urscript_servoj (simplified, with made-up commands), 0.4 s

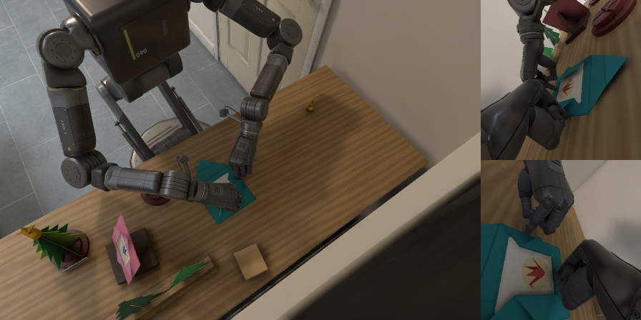R joints 36 27 -34 95 53 -59 -29, 536 -93 17, 24 9 -97, 50 84 21, 0, tips 21 43 80, 18 45 124, 6 44 74, -10 40 66, -22 38 60. L joints 58 35 -79 103 45 -33 2, 480 -5 14, 32 -18 -93, -34 90 -29, 0, tips 21 -44 80, 18 -44 123, 6 -44 74, -10 -40 66, -22 -38 59. Torso joints 257. Camera 779 -300 928, -33 32 -89, 67 74 2
right: servoj([0.6249, 0.4705, -0.5936, 1.6656, 0.9311, -1.0299, -0.5015])
right: rq_move(255)
right: set_thumb([0.021, 0.043, 0.080])
right: set_index([0.018, 0.045, 0.124])
right: set_middle([0.006, 0.044, 0.074])
right: set_ring([-0.010, 0.040, 0.066])
right: set_little([-0.022, 0.038, 0.060])
left: servoj([1.0185, 0.6190, -1.3733, 1.8024, 0.7829, -0.5710, 0.0395])
left: rq_move(255)
left: set_thumb([0.021, -0.044, 0.080])
left: set_index([0.018, -0.044, 0.123])
left: set_middle([0.006, -0.044, 0.074])
left: set_ring([-0.010, -0.040, 0.066])
left: set_little([-0.022, -0.038, 0.059])
set_torso([0.257])

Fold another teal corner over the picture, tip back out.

right: servoj([0.6191, 0.4673, -0.6021, 1.6477, 0.9263, -1.0275, -0.5106])
right: set_thumb([0.021, 0.045, 0.080])
right: set_index([0.017, 0.048, 0.125])
right: set_middle([0.006, 0.044, 0.075])
right: set_ring([-0.010, 0.040, 0.067])
left: servoj([1.0370, 0.6243, -1.3742, 1.8167, 0.8037, -0.6034, 0.0417])
left: set_thumb([0.021, -0.044, 0.081])
left: set_index([0.019, -0.038, 0.120])
left: set_little([-0.022, -0.039, 0.059])
set_torso([0.256])
